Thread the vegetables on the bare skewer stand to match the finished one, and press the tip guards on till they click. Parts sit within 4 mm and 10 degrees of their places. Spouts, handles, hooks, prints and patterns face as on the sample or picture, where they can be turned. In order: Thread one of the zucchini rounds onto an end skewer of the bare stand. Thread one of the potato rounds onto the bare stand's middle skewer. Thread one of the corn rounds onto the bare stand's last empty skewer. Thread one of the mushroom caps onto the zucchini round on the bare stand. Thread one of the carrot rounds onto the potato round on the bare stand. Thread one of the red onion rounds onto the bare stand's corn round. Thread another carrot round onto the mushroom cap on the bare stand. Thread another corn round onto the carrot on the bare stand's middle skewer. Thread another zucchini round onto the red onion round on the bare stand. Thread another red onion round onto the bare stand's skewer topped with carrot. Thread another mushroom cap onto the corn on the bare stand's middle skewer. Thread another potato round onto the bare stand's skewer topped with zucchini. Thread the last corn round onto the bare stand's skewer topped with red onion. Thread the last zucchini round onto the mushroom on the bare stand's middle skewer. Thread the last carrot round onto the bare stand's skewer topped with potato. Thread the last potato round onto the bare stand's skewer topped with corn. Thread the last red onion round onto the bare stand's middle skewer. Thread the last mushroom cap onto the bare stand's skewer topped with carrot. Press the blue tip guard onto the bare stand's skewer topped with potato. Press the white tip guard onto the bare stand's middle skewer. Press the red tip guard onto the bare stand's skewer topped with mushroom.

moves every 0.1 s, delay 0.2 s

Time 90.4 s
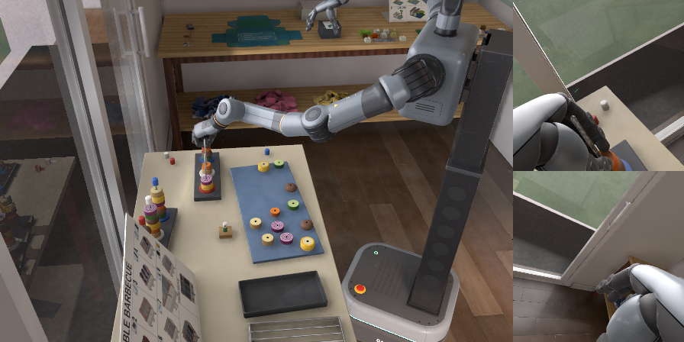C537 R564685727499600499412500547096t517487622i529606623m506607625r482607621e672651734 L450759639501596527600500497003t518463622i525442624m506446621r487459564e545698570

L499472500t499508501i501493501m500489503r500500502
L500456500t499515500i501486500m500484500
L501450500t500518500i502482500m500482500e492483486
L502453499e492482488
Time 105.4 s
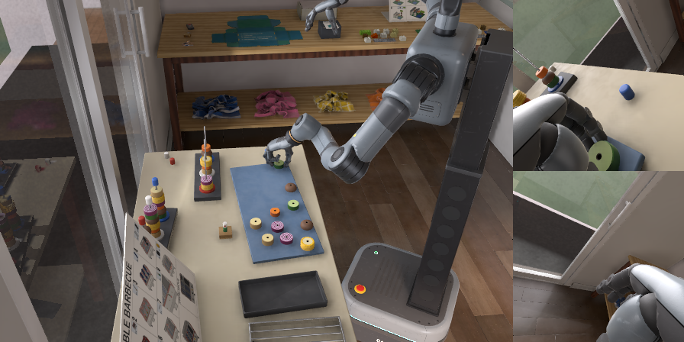C537 R563685728500600499412500547096t517487622i529606623m506607625r482607621e672651734 L519775629500600500593500464035t517481624i526430625m506430625r487460567e563709532

Lt501493499i500502499m500502500r500500497
Li500503499r500500497
L500496500m500503500r500500497
L500488500i500503500r500500497
L496475498m500503499r500499498
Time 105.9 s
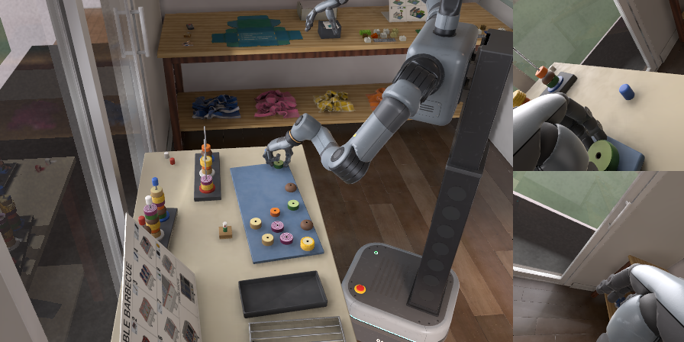C537 R563685728500600499412500547096t517487622i529606623m506607625r482607621e672651734 L519775629501600500593500464034t517479623i526429624m506429624r487460562e563709532

L490463495
L481459489e488476489
L472463484t500495499r500499499e487472488
L465469480
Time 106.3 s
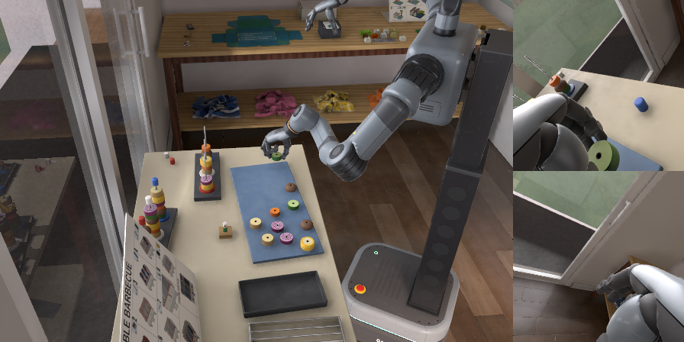C537 R563685728500600499412500547096t517487622i529606623m506607625r482607621e672651734 L516763627500600501593500463033t517479623i526429625m506429624r487459560e561705530

L461473479
L458477478
L457480477
L457482476
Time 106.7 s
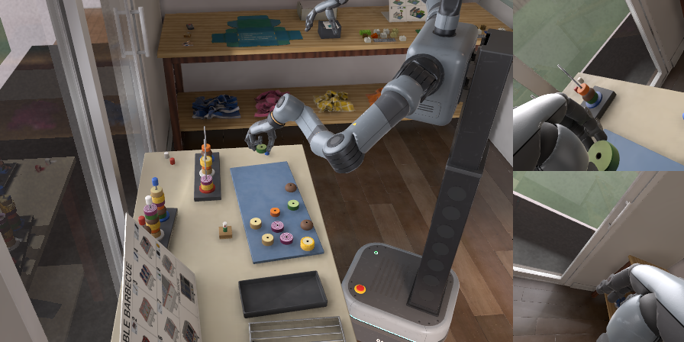C537 R563685727500600499412500547096t517487622i529606623m506607625r482607621e672651734 L500750619501600500593500463033t517479623i526429625m506429624r487458559e556694525

L457483476
L457484476
L456483475
L457483476
